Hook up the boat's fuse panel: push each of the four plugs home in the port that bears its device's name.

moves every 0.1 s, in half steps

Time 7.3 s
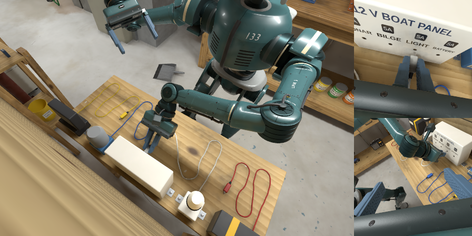C558 R470596381550554433417507444110e446623466 L476651312461569440416500555013e561594310

L494500492
L494500489
L493500490
L492500488
L491500486
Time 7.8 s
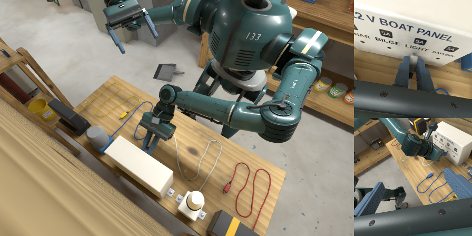C558 R470595381550554432417507444110e446623466 L475651310461570440416500555013e561594310

L488500483
L488500481
hold
L492500488497500503500
L496500493
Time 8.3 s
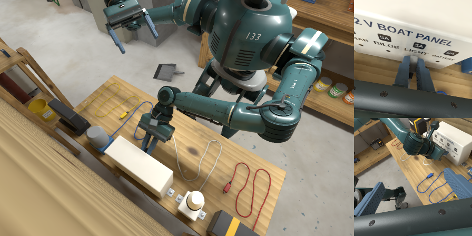C558 R470595381550554432417507444110e446623466 L474651309461570440416500555013e561594311

L498500496
L500500500
L503500503
L502500504
hold
